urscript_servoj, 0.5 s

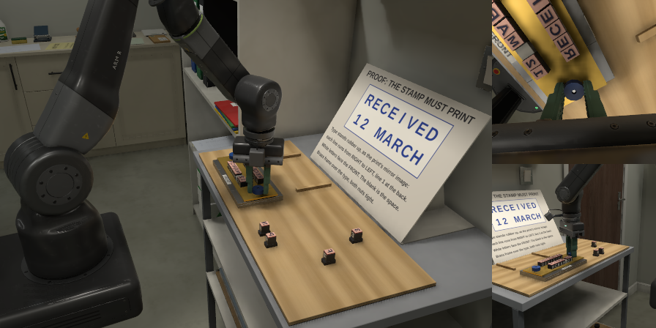R joints -15 38 101 0 41 -43, 485 46 45, 0 -1 -100, 85 -53 0, 26. Torso joints 485. Base. Camera 108 -727 554, 36 81 -46, 91 -41 0
servoj([-0.2632, 0.6621, 1.7705, -0.0071, 0.7110, -0.7490])
rq_move(196)
set_torso([0.485])
set_base([0.000, 0.000, 0.0000])

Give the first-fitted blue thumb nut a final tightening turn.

servoj([-0.2605, 0.6631, 1.7708, -0.0027, 0.7094, 0.3264])
rq_move(220)
